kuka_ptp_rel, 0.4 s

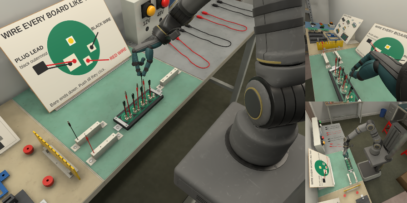R joints 38 25 17 113 54 55 -82, 445 3 146, -23 45 -86, 84 53 5, 0, tips 12 31 105, 14 45 106, 6 37 59. Torso joints 534. Base. Camera 18 404 635, 47 -49 -73, -75 -66 -4

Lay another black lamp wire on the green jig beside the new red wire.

PTP_REL {A1 0.09, A2 -0.10, A3 -0.05, A4 0.31, A5 0.10, A6 -0.02, A7 -0.29}
